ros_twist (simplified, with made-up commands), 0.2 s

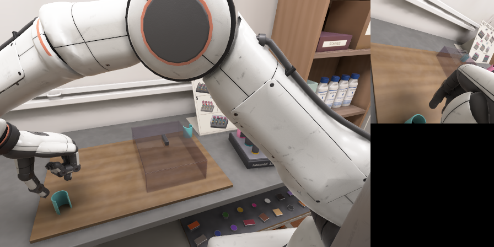R 372 560 114, -1 0 -100, 83 -55 -1, 28, tips 21 32 176, 22 101 178, 9 62 105, -14 57 94, -30 55 85. Base. Camera -115 283 540, 87 -12 -47, -13 -99 2

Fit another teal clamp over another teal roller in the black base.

twist: {linear: {x: -0.001, y: 0.005, z: -0.072}, angular: {x: 0.00, y: 0.00, z: 0.00}}
gripper: {position: 0.028}
thumb: {thumb_x: 0.000, thumb_y: 0.000, thumb_z: 0.000}
index: {index_x: 0.000, index_y: 0.000, index_z: 0.000}
middle: {middle_x: 0.000, middle_y: 0.000, middle_z: 0.000}
ring: {ring_x: 0.000, ring_y: 0.000, ring_z: 0.000}
little: {little_x: 0.000, little_y: 0.000, little_z: 0.000}
cmd_vel: {linear: {x: 0.000, y: 0.000}, angular: {z: 0.00}}
